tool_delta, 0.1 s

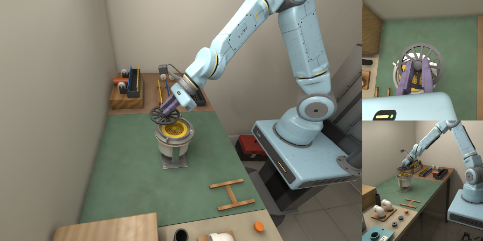R -27 320 432, -67 69 -27, -38 -1 92, 18. Camera 513, 5 65 76, 100 -8 0

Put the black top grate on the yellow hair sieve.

R490486494492501507491
